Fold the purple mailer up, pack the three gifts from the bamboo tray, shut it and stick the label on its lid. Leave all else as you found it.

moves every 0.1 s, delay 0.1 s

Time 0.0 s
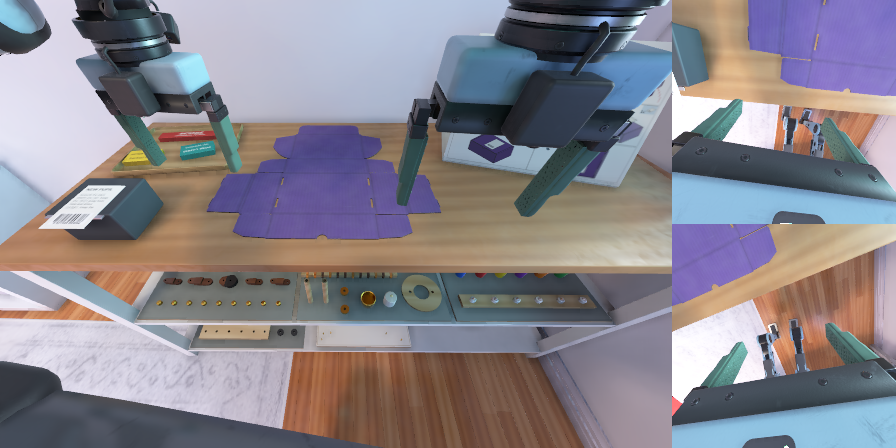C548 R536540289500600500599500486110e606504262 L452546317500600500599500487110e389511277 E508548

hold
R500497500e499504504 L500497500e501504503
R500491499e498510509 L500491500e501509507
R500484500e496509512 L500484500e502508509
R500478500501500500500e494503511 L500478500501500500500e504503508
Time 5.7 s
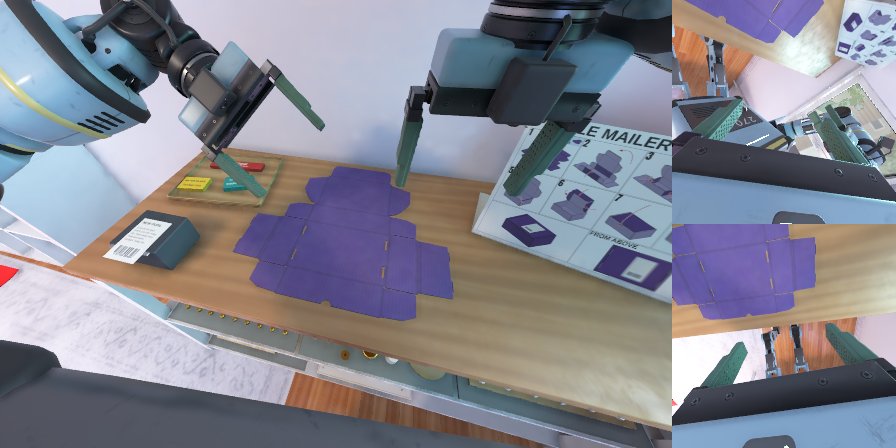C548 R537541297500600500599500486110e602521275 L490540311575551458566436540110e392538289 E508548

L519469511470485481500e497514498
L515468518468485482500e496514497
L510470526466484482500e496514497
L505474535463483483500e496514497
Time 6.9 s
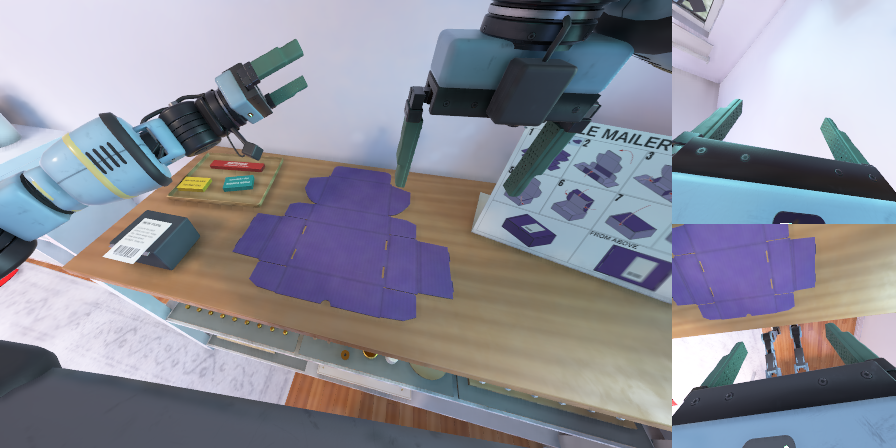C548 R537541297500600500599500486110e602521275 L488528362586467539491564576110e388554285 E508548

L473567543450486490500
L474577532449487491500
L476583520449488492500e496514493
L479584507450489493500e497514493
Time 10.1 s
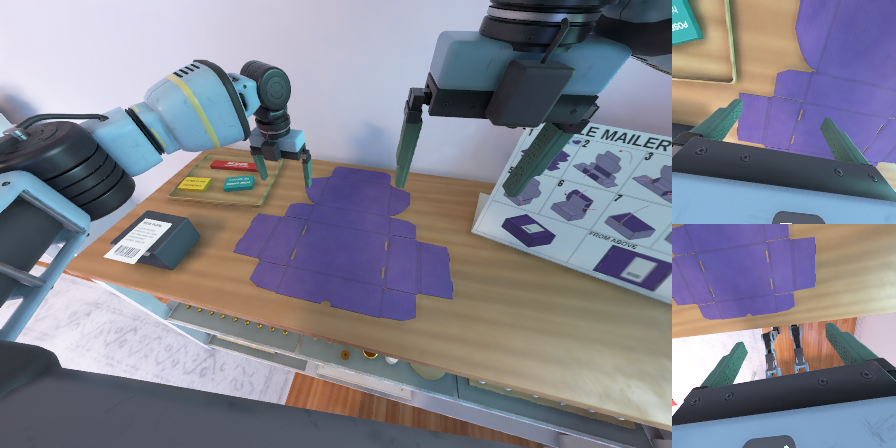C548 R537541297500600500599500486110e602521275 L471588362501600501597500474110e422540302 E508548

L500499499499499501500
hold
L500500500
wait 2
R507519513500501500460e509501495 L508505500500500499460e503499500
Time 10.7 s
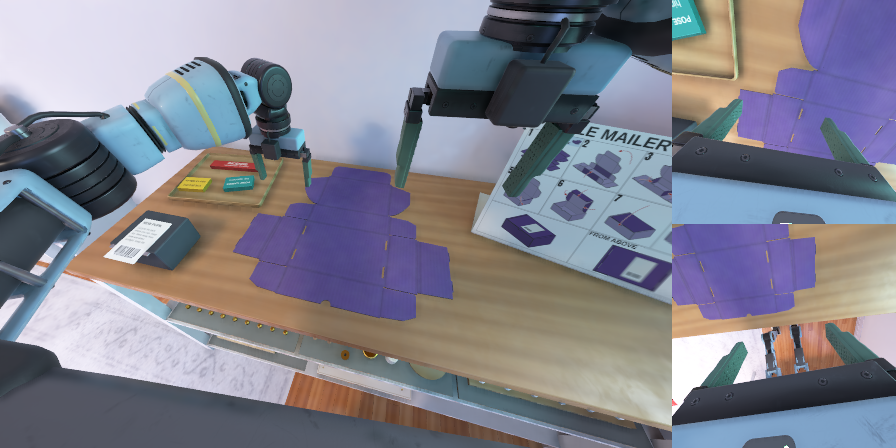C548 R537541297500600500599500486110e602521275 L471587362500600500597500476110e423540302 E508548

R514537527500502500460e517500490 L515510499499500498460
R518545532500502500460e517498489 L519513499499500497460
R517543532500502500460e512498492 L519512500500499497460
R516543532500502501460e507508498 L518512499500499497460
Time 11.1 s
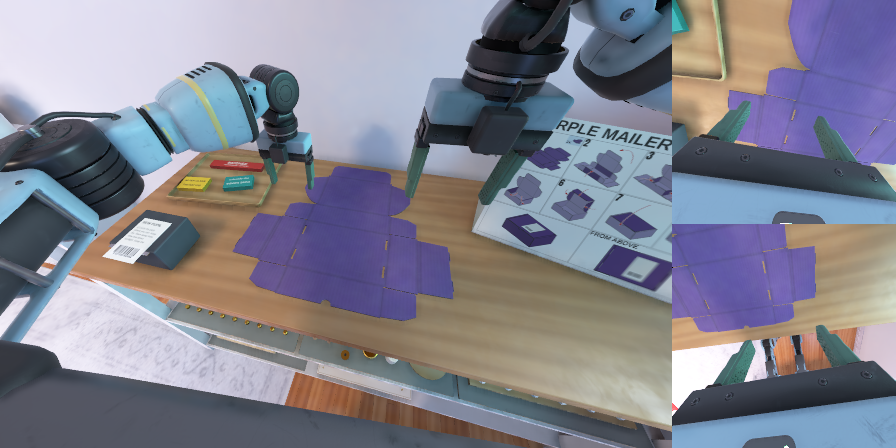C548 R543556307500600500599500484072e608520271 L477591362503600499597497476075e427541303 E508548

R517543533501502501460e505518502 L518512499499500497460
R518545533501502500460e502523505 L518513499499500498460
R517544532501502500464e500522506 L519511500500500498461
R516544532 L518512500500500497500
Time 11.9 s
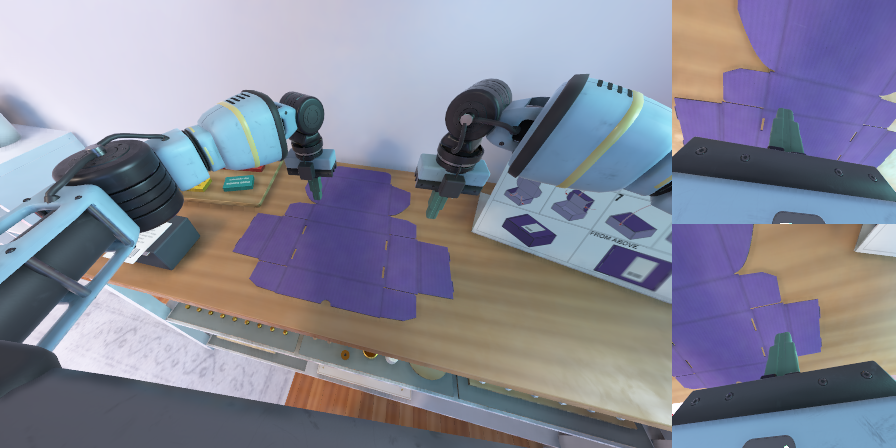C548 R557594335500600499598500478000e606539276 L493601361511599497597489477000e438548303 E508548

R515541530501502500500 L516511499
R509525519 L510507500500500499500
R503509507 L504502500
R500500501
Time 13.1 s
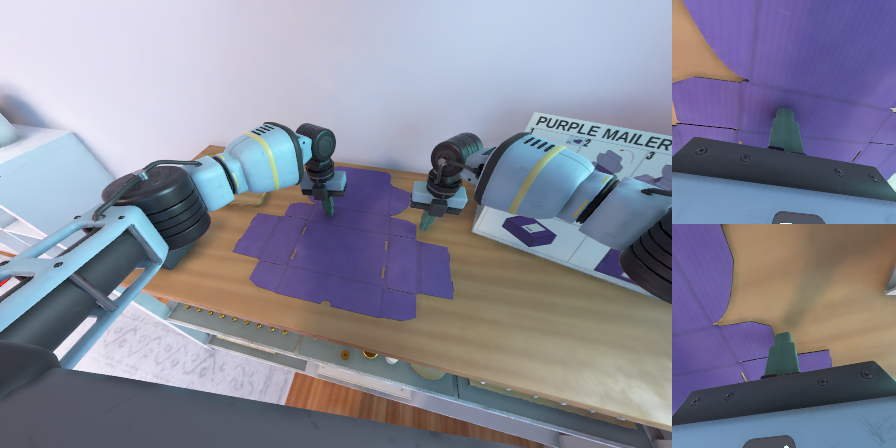C548 R563617344500600500597500476000e601550279 L499616361513599497596486477000e443556303 E508548

R500509500
R500507500 L499504500499500500500
hold
hold
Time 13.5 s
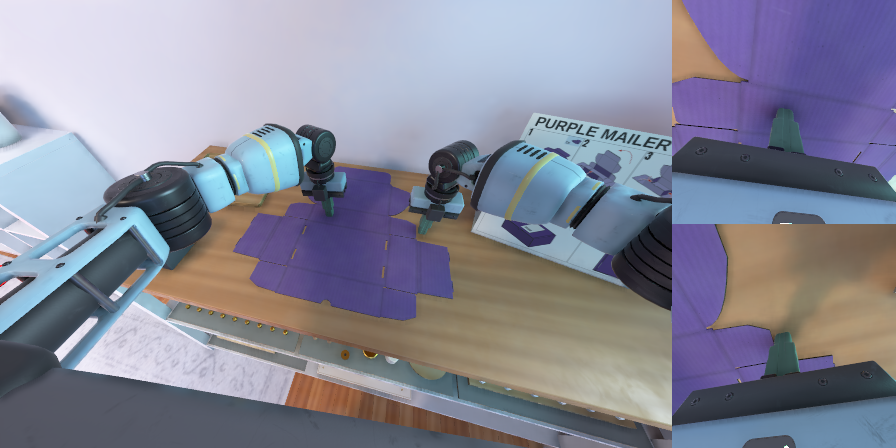C548 R563619345500600500597500477000e601551279 L499616361514599498596486477000e443556303 E508548

R495504501
R491502502
R490502502
R495501502
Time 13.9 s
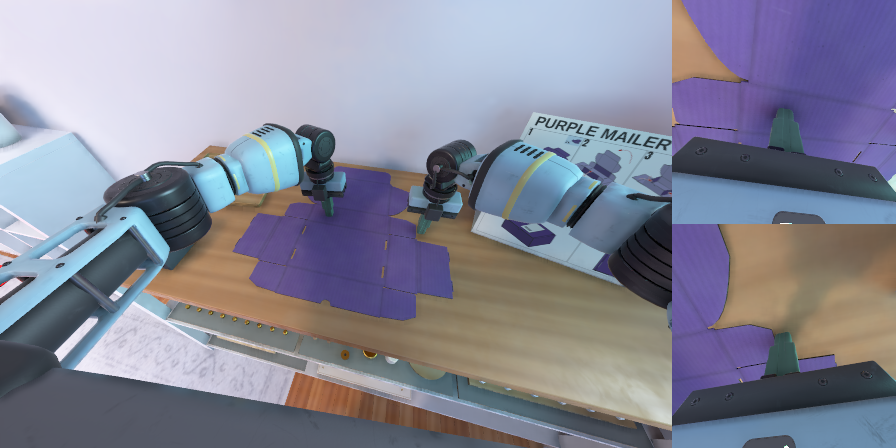C548 R561618345501600500597499477000e599551280 L498616361514599497596486477000e443556303 E508548

R495495501 L500504500
R495489501
R493483502
R490480503
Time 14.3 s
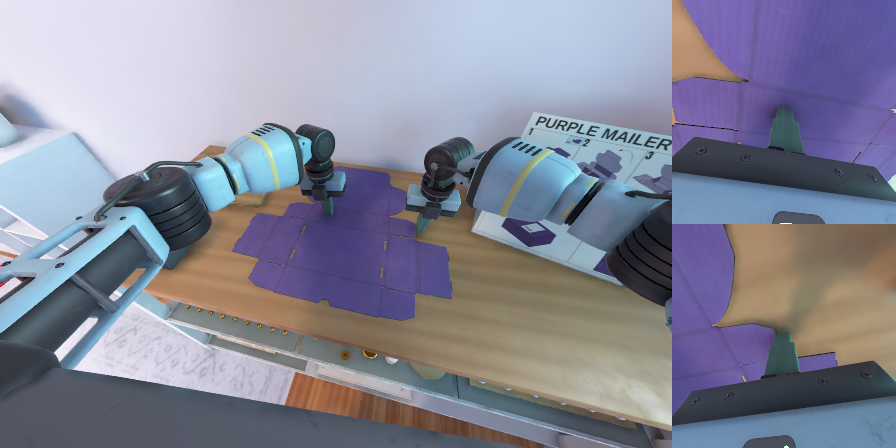C548 R560616345501600500597499476000e599549280 L498616361513599497596486477000e443556303 E508548

R485477504
R480477505500500502500
R473480506501499507500
R467486508503499512500
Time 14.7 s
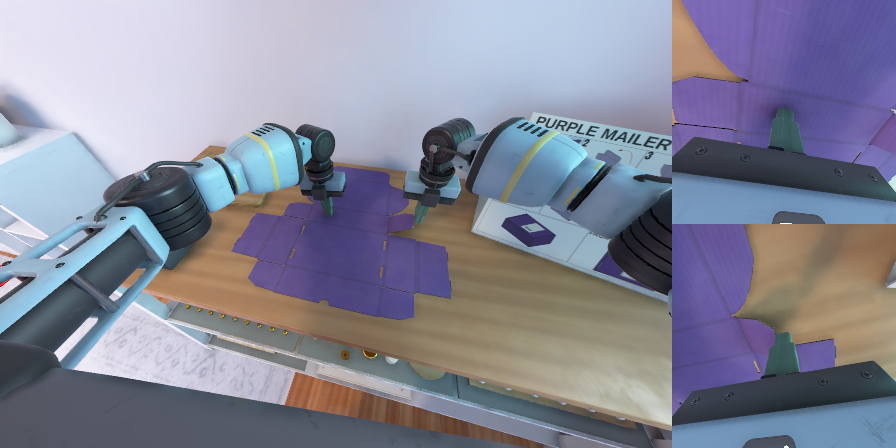C548 R555606347499600500597501476000e596545282 L498616361513599498597487477000e443556303 E508548

R461494509504499516500
R461499510504500518500
R465507509504500518500
R470515508504500517500
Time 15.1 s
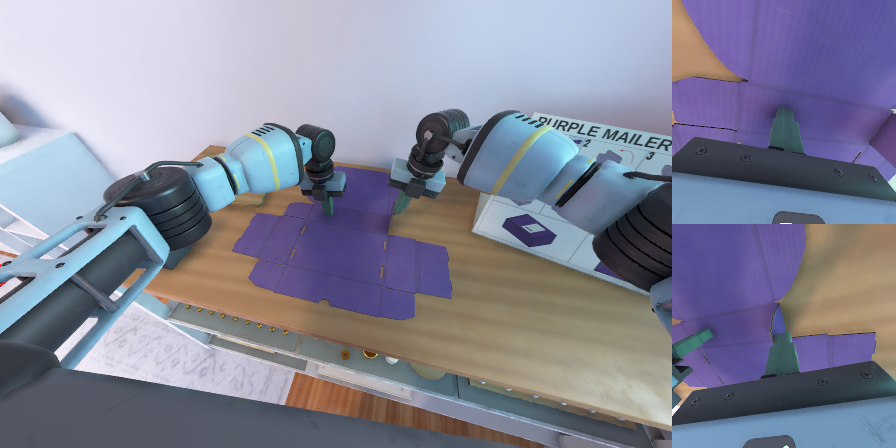C548 R540604350476597505594524477000e593549282 L498616361513599497596487477000e443556303 E508548

R478522506504500514500
R485524504503500510500
R492521502501500505500
R496516501
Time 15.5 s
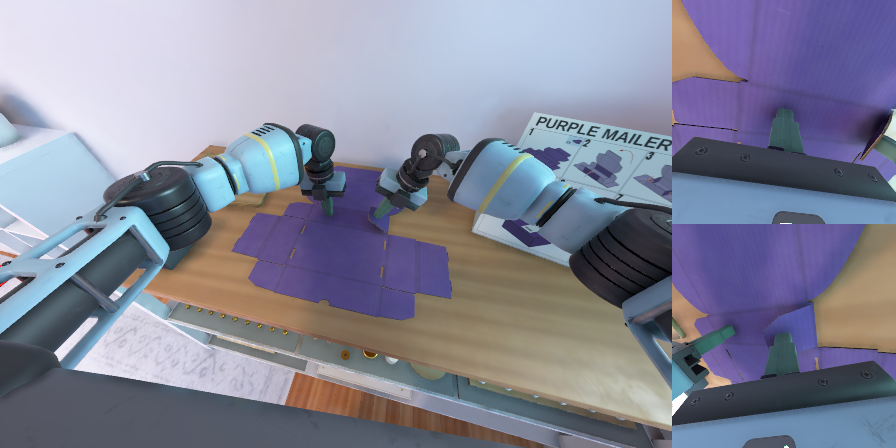C548 R531611352460591510589541479000e593557281 L498616361513599497596487477000e443556303 E508548

R499511501
R500508501
hold
hold
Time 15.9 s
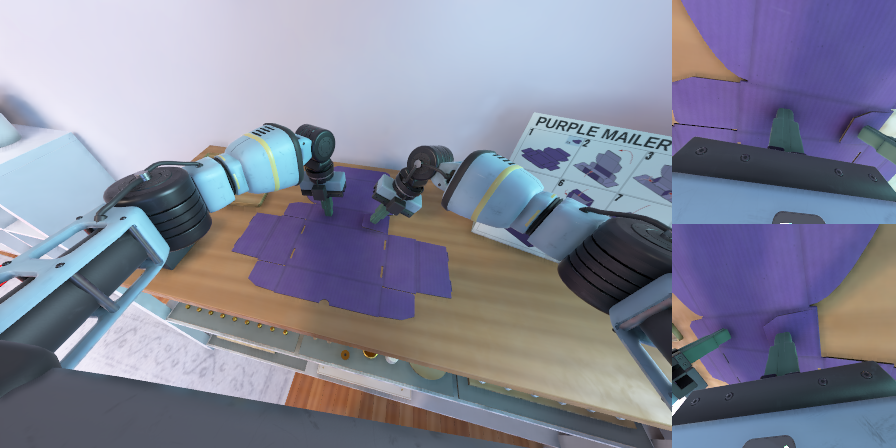C548 R530616353459591510588542479000e592559281 L498616361513599498596487477000e443556303 E508548

L492497501
L481492504500500500500e484493502
L466492508500500503500e478490500
L457496510501500505500
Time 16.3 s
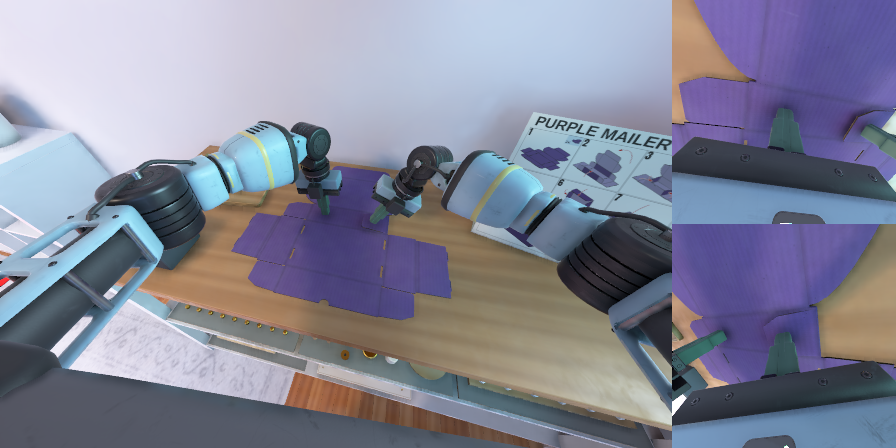C548 R530616352459591510588542479000e591559281 L493614362513599498597487477000e437553303 E508548

L452499512501500506500
L452500513501500506500
L456501511501500505500
L462503509501500505500
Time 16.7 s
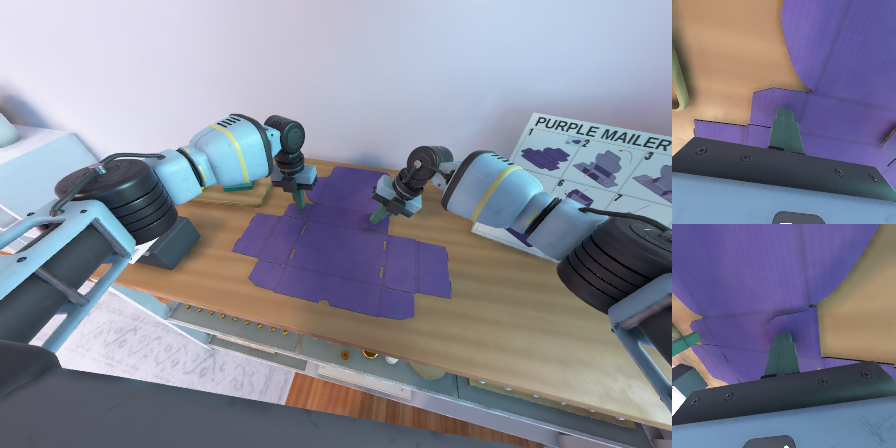C548 R530616352459591510588542479000e592559281 L475613367505600499597495477000e430553303 E508548

L476509506
L491514503
L503511500
L509504499
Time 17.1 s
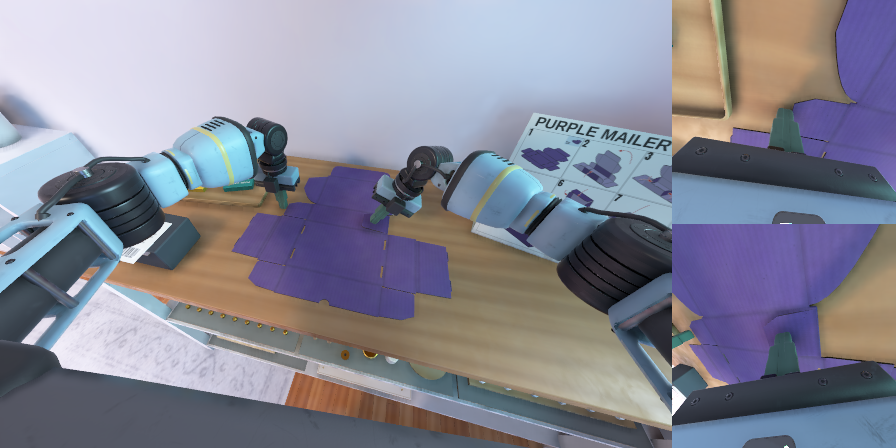C548 R530616352459591510588542479000e592559281 L464617369501600500597499477000e426554302 E508548

L510502499
L509501499
L509496499e502494501
L509490498
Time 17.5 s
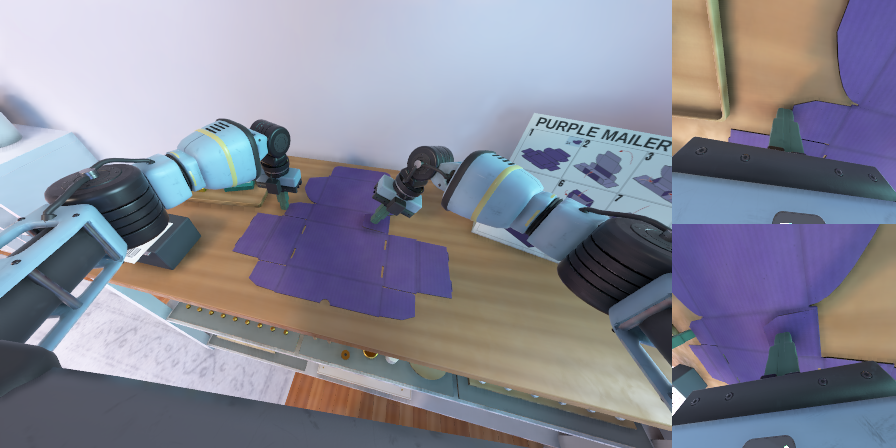C548 R530616353459591510588542479000e592559281 L465617369499600500597501478000e427553302 E508548

L510483498
L512481497
R498504499500500501500 L517478497
L523478495
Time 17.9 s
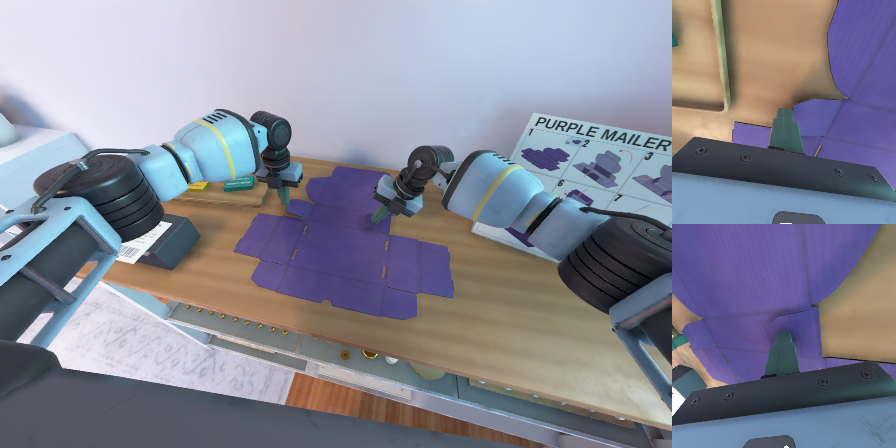C548 R531616353459591510588542479000e592559281 L467610368499600500597501478000e427549303 E508548

L530481493498501493500
L536487492497501487500
L540496491496500483500
L543505490495500482500
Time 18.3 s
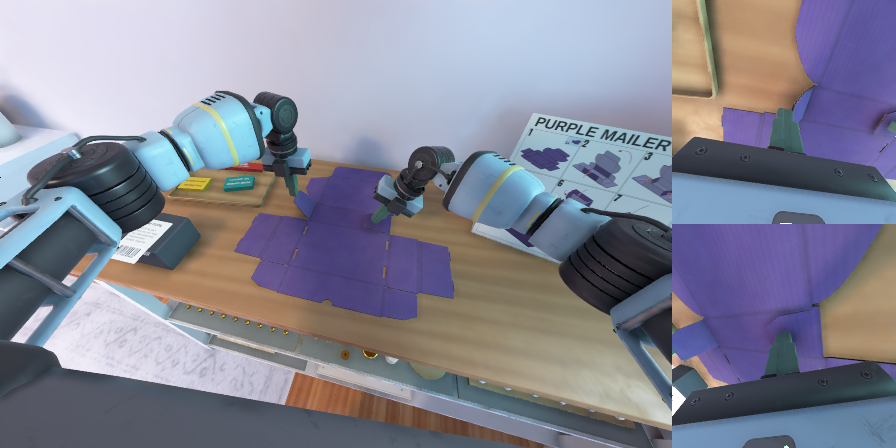C548 R531616353459591511588542479000e592559281 L478601366511599498597489477000e430548304 E508548

L538511492495500482500
L531515493496500483500e502517498
L522522495497500486500e500517497
L515524496498500490500
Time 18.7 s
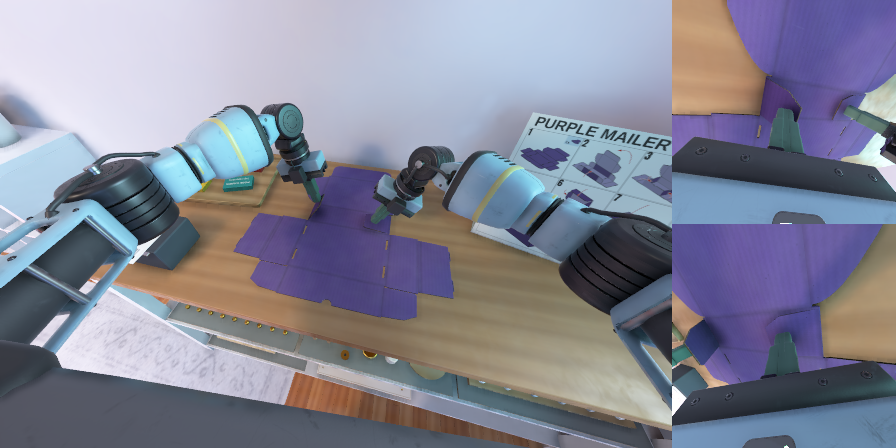C548 R530616353459591510588543479000e592559281 L492605363532594492592467479000e431554303 E508548

L508521498499500495500
L504516499
L502511500
L500508501
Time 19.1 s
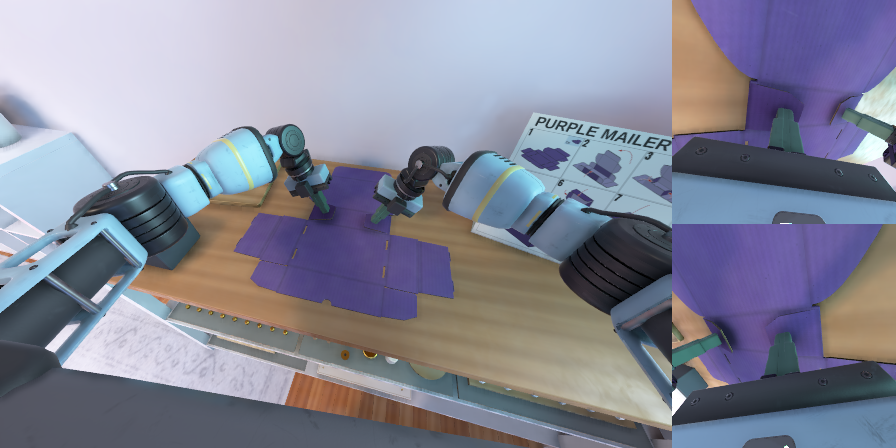C548 R530616353459591510588543479000e592559281 L496614361541591491588458479000e432560302 E508548

hold
L500505501500500500500
hold
hold
R498488501498500495500 L501488502501500505500
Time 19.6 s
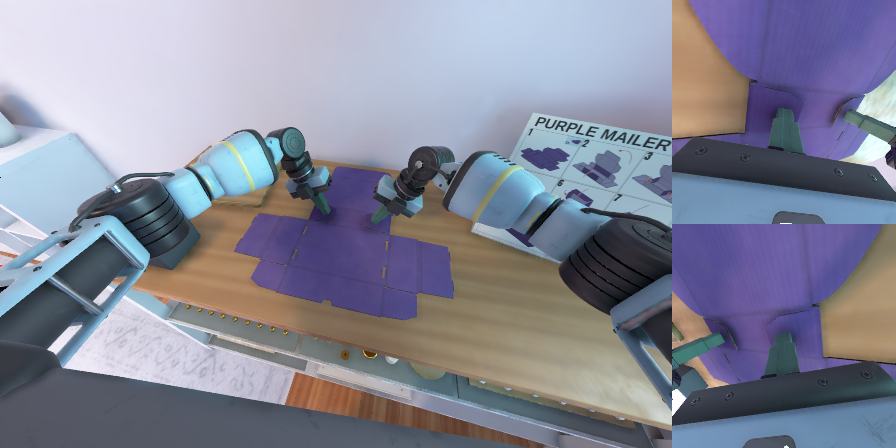C548 R531616353459591510588542479000e592559281 L496614361541591491588457479000e432560302 E508548

R497472501497500490500 L502472501502500510500
R498463498498500489500 L502463496503500512500
R499469489497500489500 L501469487503500513500
R500482474497500490500 L498482473503500512500e485482501
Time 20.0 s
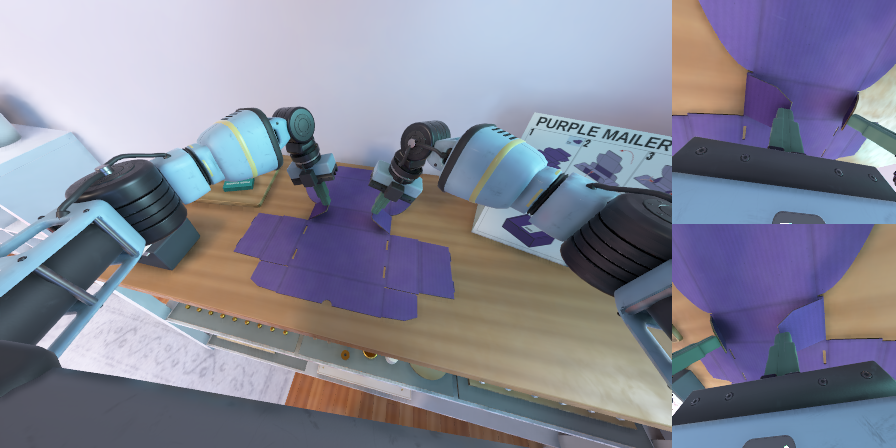C548 R530603351473596507593528477000e588549284 L497602359526596494594473478000e433551303 E508548

R501495461498500492500 L494495461503500511500
R507505454498500493500 L490504453502500508500
R512508453498500494500 L490508450
R517511453498500494500 L488512450499500502500
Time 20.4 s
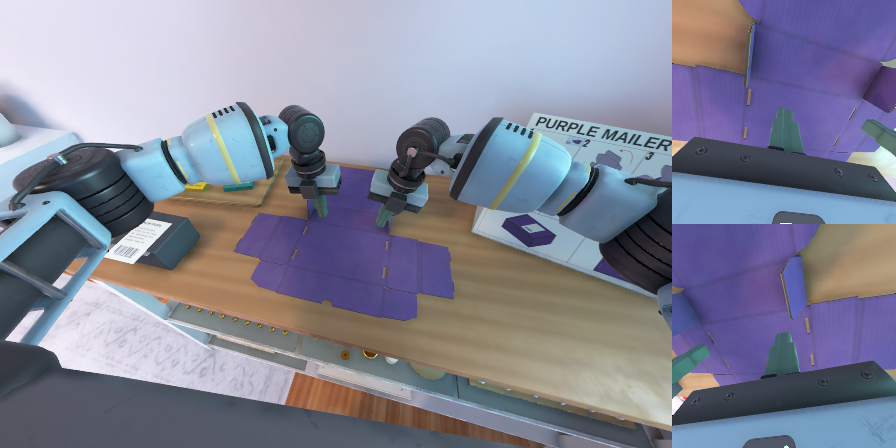C548 R532603333484599504596517477000e599547280 L494602340514599498596485477000e420549301 E508548

R519512454498500495500 L488514451e470505491
R520513453498500495500e529499483 L488514451e473504491
R521514453498500495500 L488514451e475506490
R521513454498500495500 L489514454
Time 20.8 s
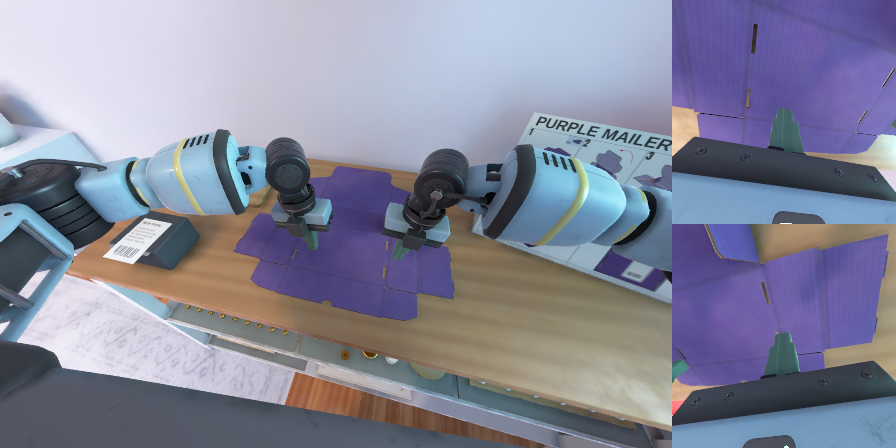C548 R540609313491600503597509477000e611547273 L489608319513599498596486477000e408552297 E508548

R521513454498500495500 L490516459
R519513457498500495500 L494518473
R517513461498500496500 L497521488
R512515473498500497500 L499516497
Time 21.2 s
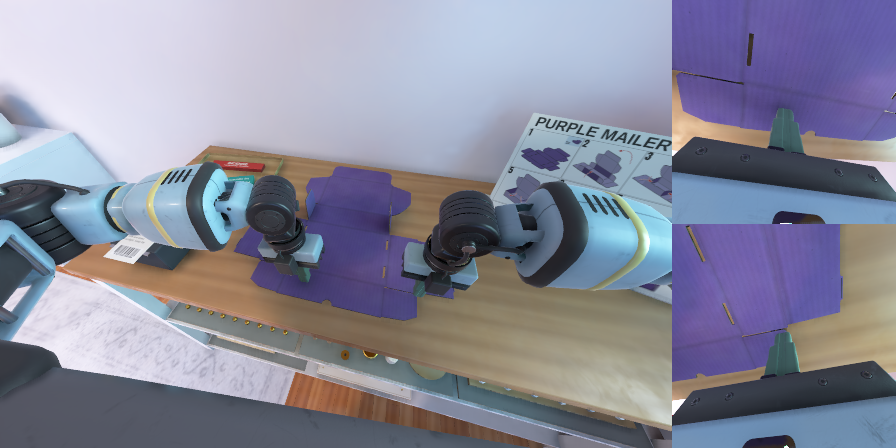C548 R549614294498600501597502476000e621549265 L486616307513599497596486477000e403556294 E508548

R505517488
R497513497
R491505502
R490502502
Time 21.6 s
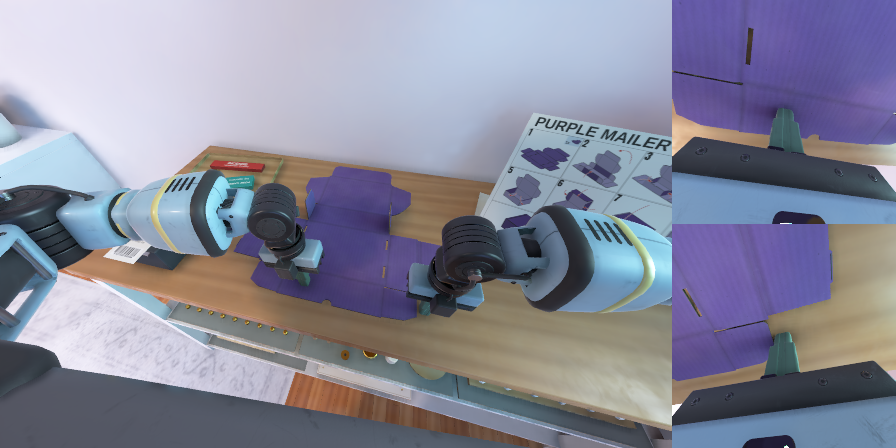C548 R548619291500600500597500476000e620551266 L486617307513599497597487477000e403557294 E508548

R495502502500500500500
R496497501 L501503500500501499500
R495491502
R493484502
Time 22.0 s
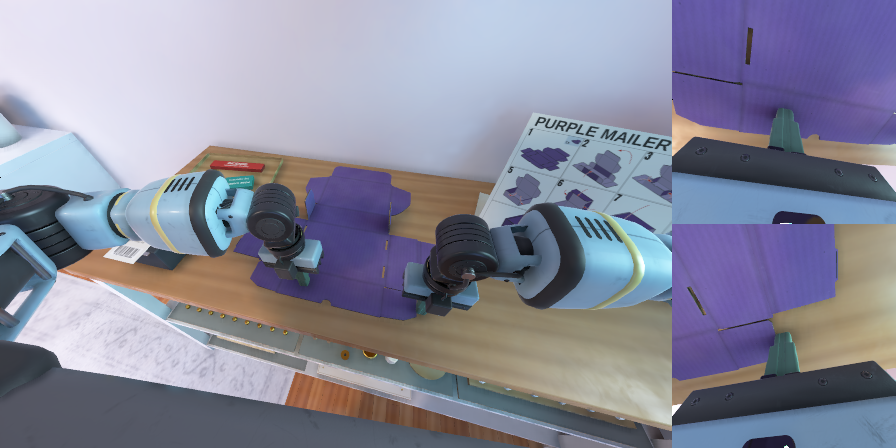C548 R548618291501600500597499476000e619551266 L486617307513599497596486477000e403557294 E508548

R492481503e497487504
R487479504
R482477505
R475479507502499506500
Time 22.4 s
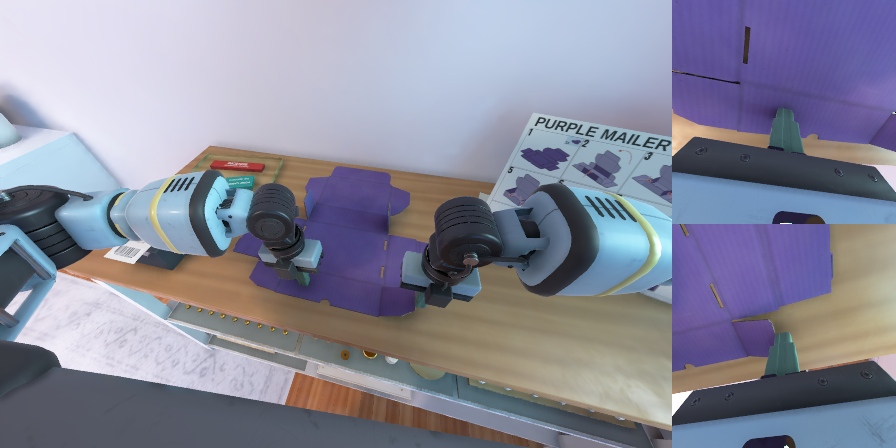C548 R545610292501600500597499476000e617547268 L486617307513599497596487477000e403557294 E508548

R469484508503500512500
R462492509504500516500
R459501510504500518500
R462508510504500518500
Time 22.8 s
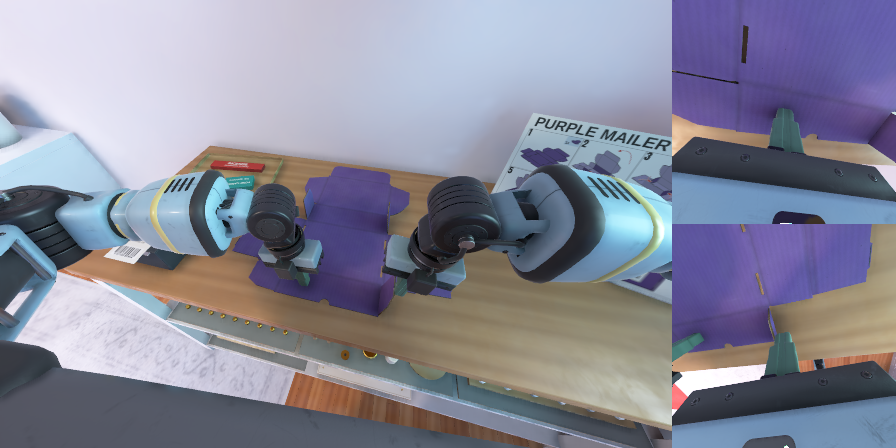C548 R530604296481598505595519477000e614548271 L486617307514599497596486477000e403557294 E508548

R469514509504500517500
R477520506504500515500
R484523505503500512500e503520494
R490521503502500507500
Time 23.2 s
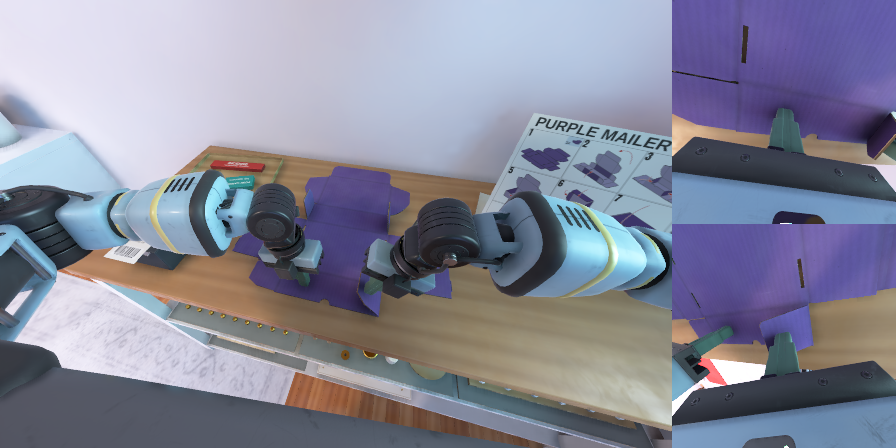C548 R519611298461591509589540478000e614557270 L486617307513599497596486477000e403557294 E508548

R495517502
R498512501
R500508500
hold
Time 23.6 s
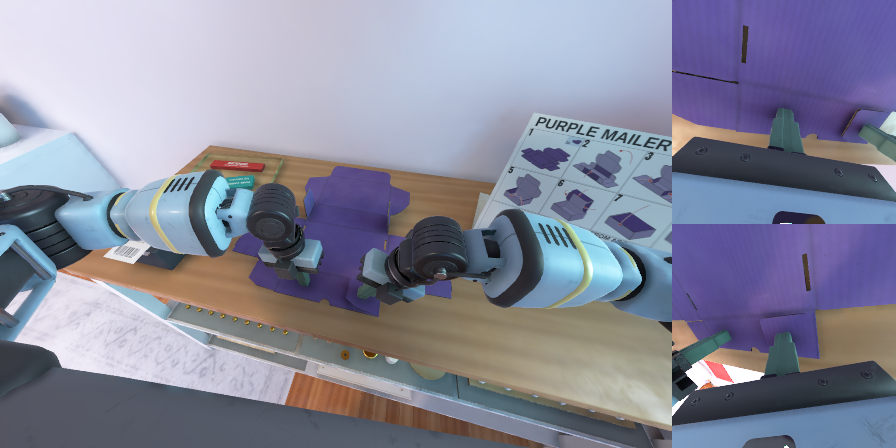C548 R517616299458590511588543479000e613560269 L486617307513599497596486477000e403557294 E508548

R501505500
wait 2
L492496502
L480491505500500501500
L466491509501500503500e477488489
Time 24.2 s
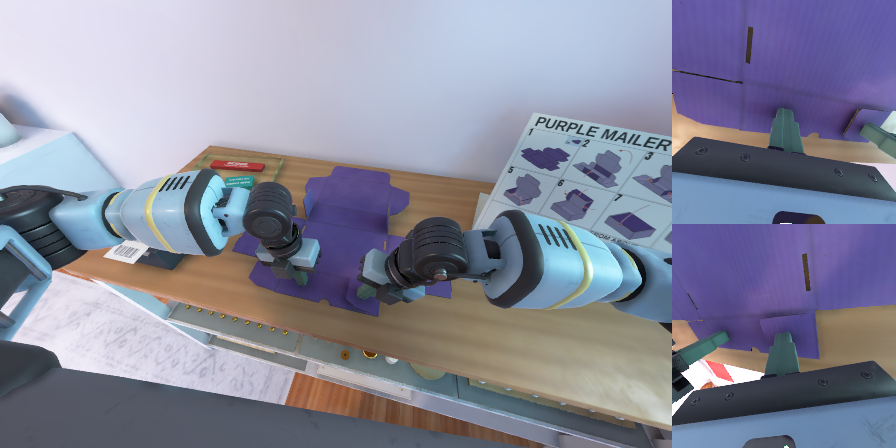C548 R517616299458590511588543479000e613560269 L482615308513599497596487477000e400556293 E508548

L458496511501500505500e473488486
L453499512501500506500e472491483
L453500512501500506500e474493482
L456500511501500506500
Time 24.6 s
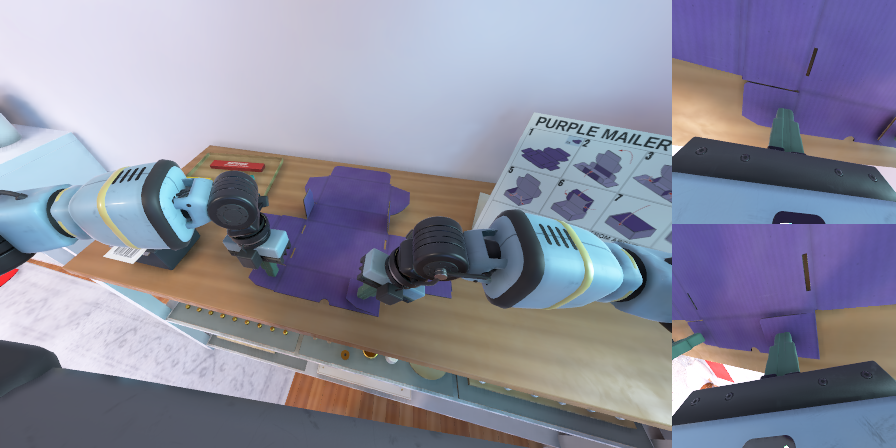C548 R517616299458590511588543479000e613560269 L465614312506600499597494477000e391552288 E508548

L462503509501500505500
L476509506
L490513503500500502500
L503510500
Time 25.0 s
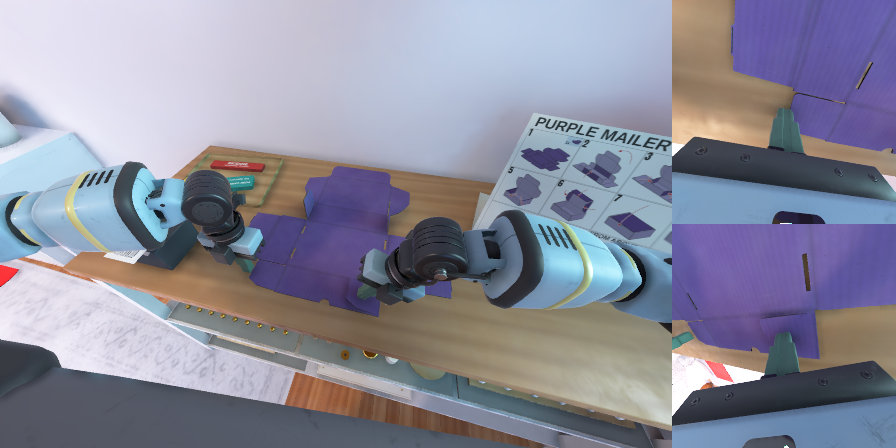C548 R517616299458590511588543479000e613560269 L451617315501600500597499477000e383552281 E508548

L509504499
L510501498
L509500498
L508495499
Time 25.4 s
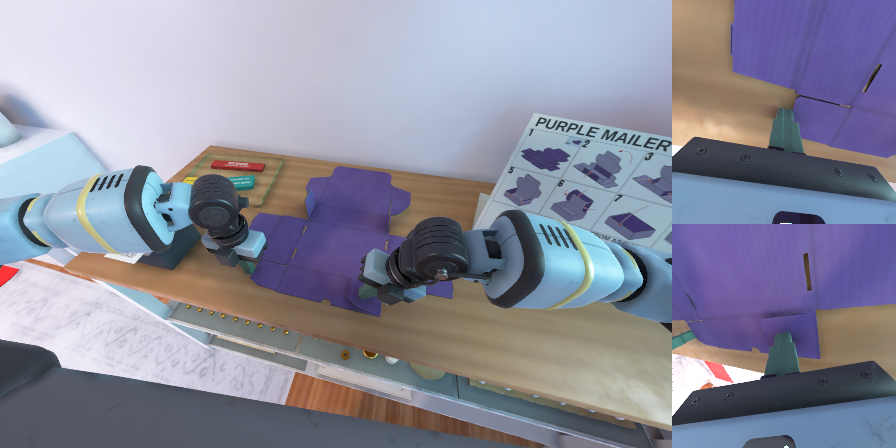C548 R518616299459591511588542479000e614560269 L452618315499600500597501477000e384552282 E508548

L508489499
L510483498500500498500
L512480497
L517478496e507490507
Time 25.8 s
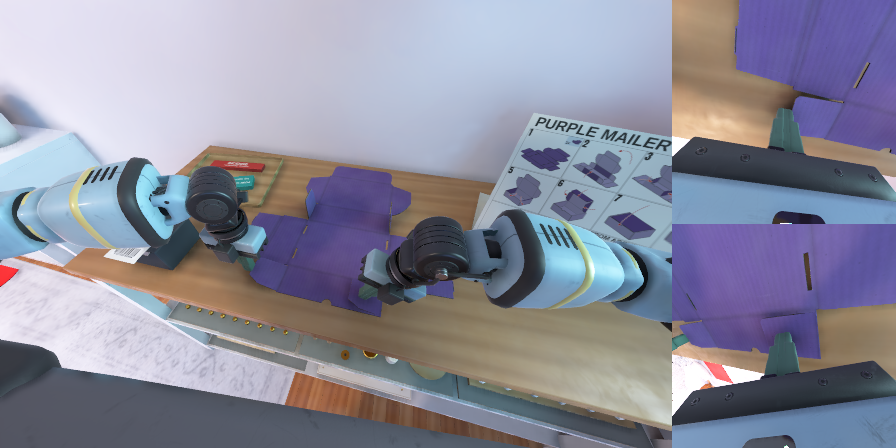C548 R518616299459591510588542478000e614560269 L454611315498600501597502477000e385550283 E508548

L523479495499501497500e509491509
L529482493498501492500e510495508
L535488492497500487500e506499505
L539495491496500483500
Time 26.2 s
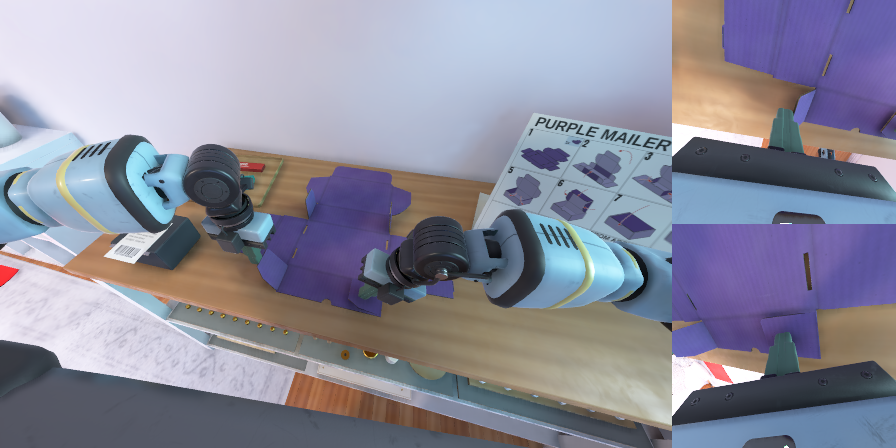C548 R518616299459591511588542479000e613560269 L464603312507600498597493477000e388547286 E508548

L539498491496500481500
L535507492496500482500
L530515493496500484500
L522522495497500486500
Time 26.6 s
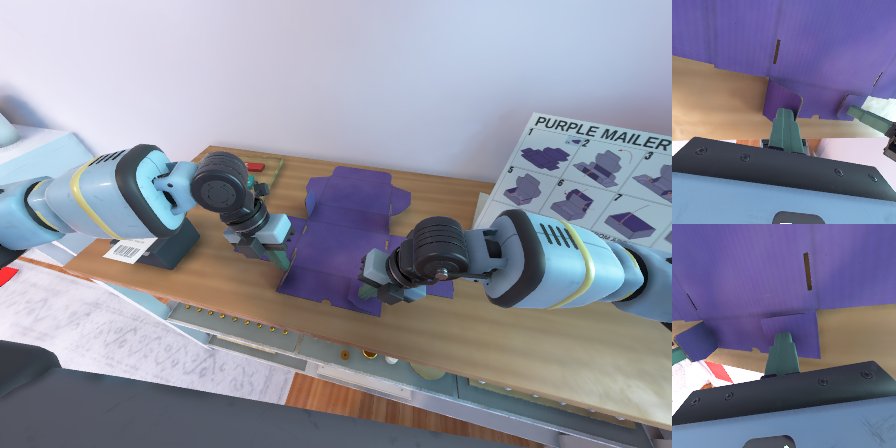C548 R518616299459591511588542479000e613560269 L479605309532594492592467478000e389553286 E508548

L515524497498500489500
L508521498
L503516499499500498500
L501511500
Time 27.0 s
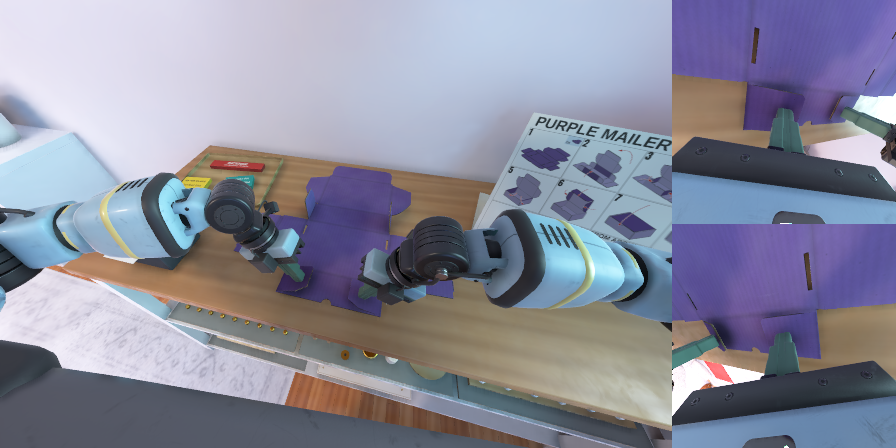C548 R518616299459591511588543479000e613560269 L484614308542590490588457479000e389559285 E508548

L500507500
L500505501
hold
hold
R497489500498500495500 L501488501501500505500
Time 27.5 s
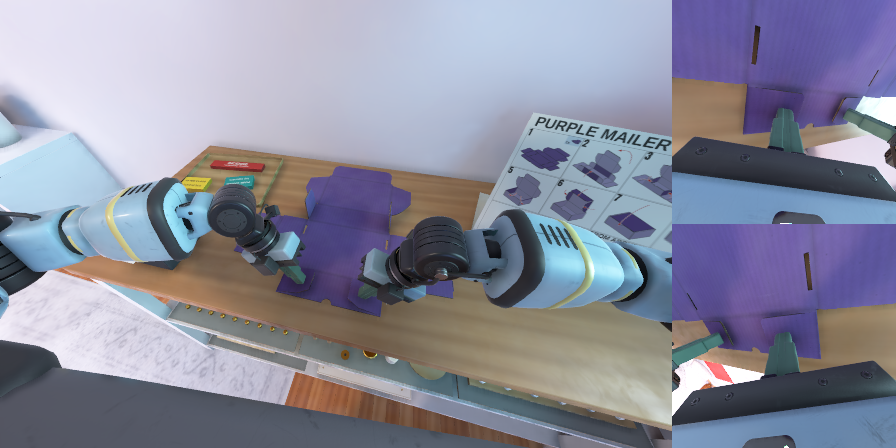C548 R518616299459591511588543479000e613560269 L484615308542590490588457479000e389560285 E508548

R495473501497500491540 L501472501502500510540e513479514
R495464504497500489540 L501464501504502511540e514473515
R495469508497500488540 L497467500504507511540
R493484523497499487540 L490476501505517511540
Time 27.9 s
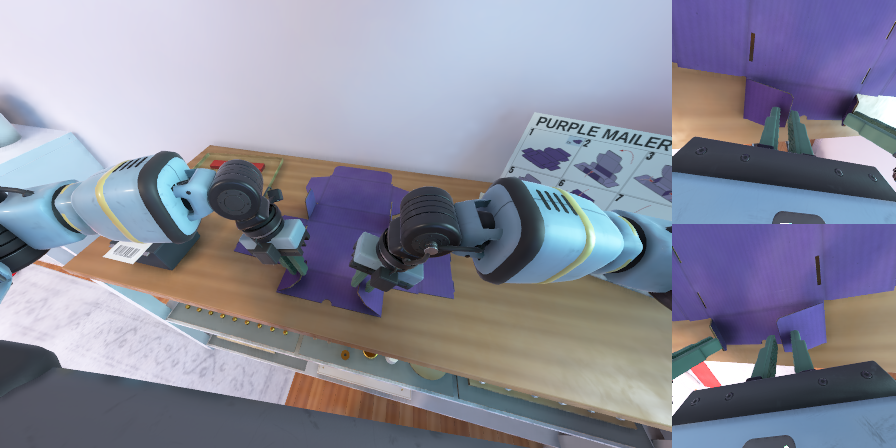C548 R516604301473596507593528477035e605550277 L484602308528596493592472473028e394551290 E508548

R490498539497500486540 L484486503506527510540
R488504546497500486540 L482492504505531509540
R489505545497500486540 L484493503505530507532
R491509539497500488532 L488494503505530505500e501491501
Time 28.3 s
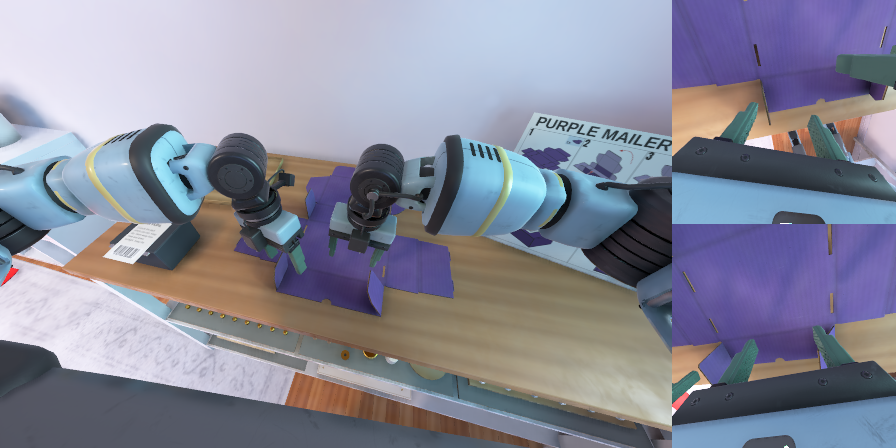C548 R511604318494600501597506476092e585545285 L477597309512599493575487436085e396546292 E508548

R493515530498500491500 L490496503505532503500e500493500
R496524518500500495500 L493498503505535501500e498497499
R498530508501500498500 L495500502505537499500e494500497
R500521502 L497500502505537498500e495501497
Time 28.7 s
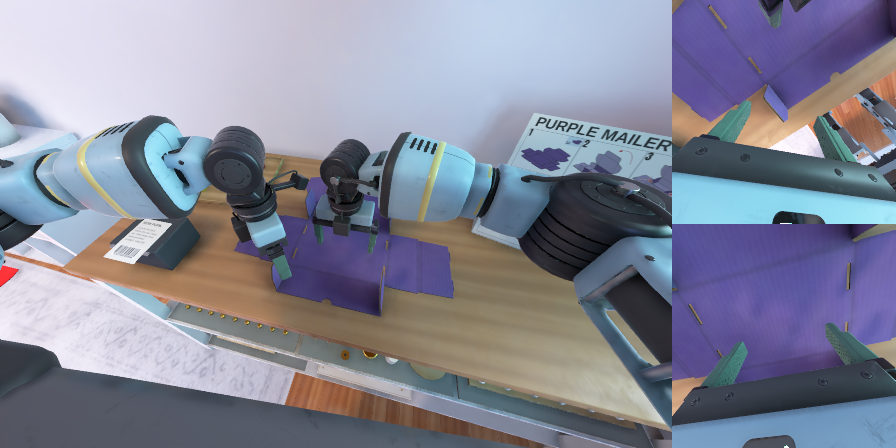C548 R509613327503600499597497476110e573549287 L474596310507600496534494406088e396545291 E508548

R500507501 L498501502504535497500
L498501502503534497500
L499501502503532497500
L500501501502520498500
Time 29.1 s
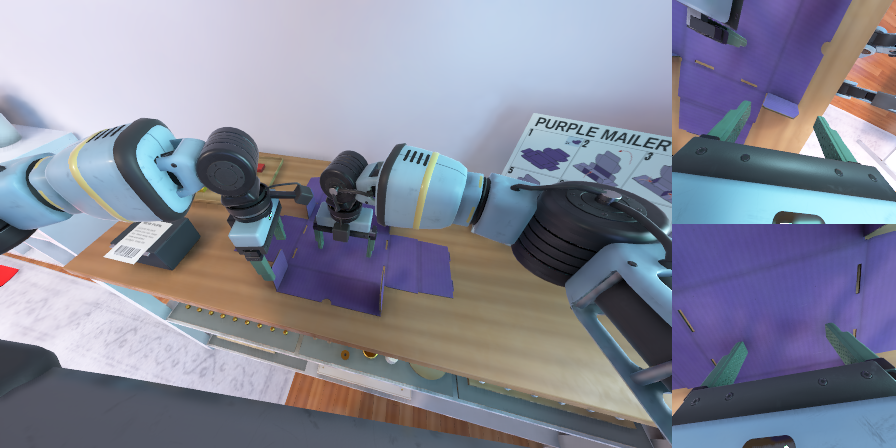C548 R509615327503600500597497476110e572550287 L473596311510600498483499401088e394546290 E508548

L500501500501507499500
hold
hold
R501507500 L500513501
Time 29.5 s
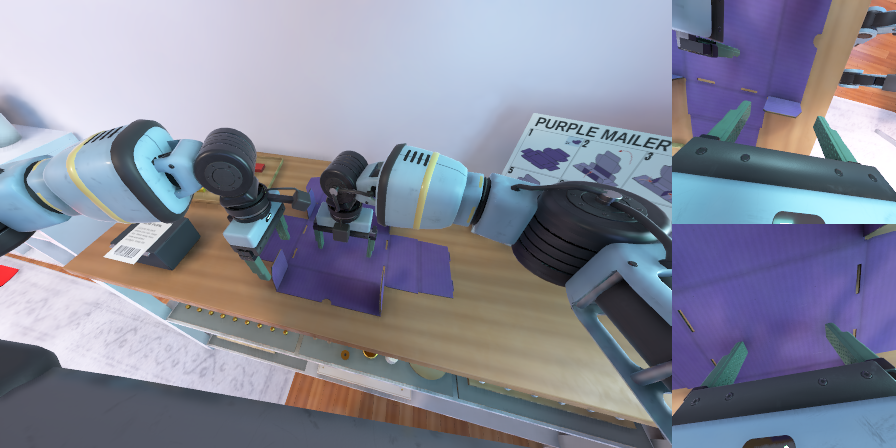C548 R509615327503600500597497476110e572550287 L473596311510599498477500403088e393546290 E508548

R502512501 L501526501500500500500e501509500
R502512501 L502532501e503511501
R501508501 L503529501
R501511500499501499500 L503518505
